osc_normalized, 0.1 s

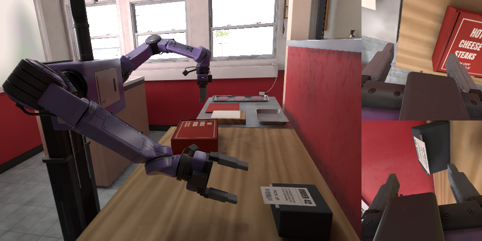R 635 -401 925, 97 -2 -26, -26 1 -97, 88. L 499 287 1002, 0 0 -100, 1 -100 0, 94. Base. Camera 603 -975 1264, -17 94 -29, 99 16 -6

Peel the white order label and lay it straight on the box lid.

[0.062, 0.006, -0.029, -0.004, 0.006, -0.002, -0.80, 0.000, 0.000, 0.000, 0.000, 0.000, 0.000, -1.00, 0.000, 0.000, 0.000]
